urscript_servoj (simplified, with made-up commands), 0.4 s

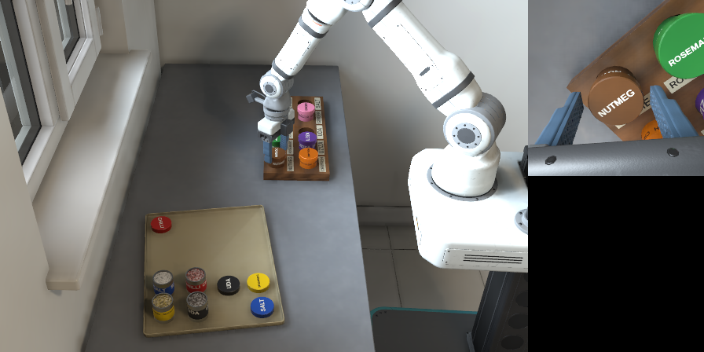R joints 27 45 108 0 28 5, 516 -236 66, -1 0 -100, -53 -85 0, 66. Torso joints 530. Base. Camera 449 1318 1196, 5 -79 -62, -100 -7 0
servoj([0.4771, 0.7767, 1.8769, -0.0056, 0.4941, 0.0870])
rq_move(103)
set_torso([0.530])
set_base([0.000, 0.000, 0.0000])

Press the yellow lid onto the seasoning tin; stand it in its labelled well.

servoj([0.4173, 0.6718, 1.9319, -0.0047, 0.5412, 0.1219])
set_base([0.000, 0.000, 0.0001])
